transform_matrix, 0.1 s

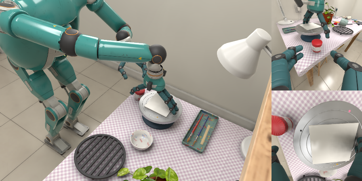R 699 -66 60, 7 1 -100, 100 0 7, 126, tips 0 -102 126, 12 102 129, -12 102 129. L 543 38 73, 72 -60 -35, -64 -77 0, 74, tips 0 46 145, 12 -45 147, -12 -45 146. Camera 965 -706 717, -36 66 -65, 84 53 7
right matrix: -0.005 0.998 0.070 0.699 1.000 0.004 0.007 -0.066 0.007 0.070 -0.998 0.060; gripper: 0.126; thumb: 0.000 -0.102 0.126; index: 0.012 0.102 0.129; middle: -0.012 0.102 0.129
left matrix: 0.270 -0.637 0.722 0.543 -0.227 -0.770 -0.596 0.038 0.936 -0.003 -0.353 0.073; gripper: 0.074; thumb: 0.000 0.046 0.145; index: 0.012 -0.045 0.147; middle: -0.012 -0.045 0.146

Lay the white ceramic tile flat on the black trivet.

right matrix: -0.004 0.998 0.067 0.699 1.000 0.004 0.007 -0.067 0.007 0.067 -0.998 0.059; index: 0.012 0.102 0.128
left matrix: 0.270 -0.638 0.721 0.527 -0.227 -0.770 -0.597 0.051 0.936 -0.002 -0.353 0.091; gripper: 0.075; thumb: 0.000 0.047 0.145
